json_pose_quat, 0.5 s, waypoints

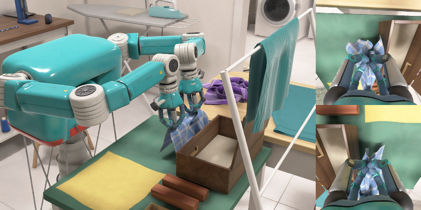R 480 13 127, 16 -1 -99, -68 72 -12, 3, tips 0 -9 120, 5 0 118, 0 7 118, -4 0 117. L 483 152 128, 16 1 -99, 71 70 13, 7, tips 0 11 122, 7 0 119, 0 -10 120, -9 0 120. Base. Camera 1025 -934 737, -48 76 -44, 85 53 -1
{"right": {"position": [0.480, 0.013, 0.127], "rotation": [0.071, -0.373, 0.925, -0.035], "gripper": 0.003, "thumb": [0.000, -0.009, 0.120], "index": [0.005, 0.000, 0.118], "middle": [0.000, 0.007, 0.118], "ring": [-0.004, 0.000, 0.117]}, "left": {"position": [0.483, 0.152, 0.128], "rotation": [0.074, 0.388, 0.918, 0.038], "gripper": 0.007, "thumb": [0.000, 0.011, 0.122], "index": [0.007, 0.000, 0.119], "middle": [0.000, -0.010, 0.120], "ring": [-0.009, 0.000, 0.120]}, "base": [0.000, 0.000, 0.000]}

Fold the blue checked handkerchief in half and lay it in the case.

{"right": {"gripper": 0.000, "thumb": [0.000, 0.002, 0.113], "index": [-0.007, 0.000, 0.110], "middle": [0.000, -0.006, 0.110], "ring": [0.006, 0.000, 0.110]}, "left": {"position": [0.483, 0.151, 0.128], "gripper": 0.000, "thumb": [0.000, -0.003, 0.113], "index": [-0.006, 0.000, 0.110], "middle": [0.000, 0.007, 0.110], "ring": [0.007, 0.000, 0.110]}}
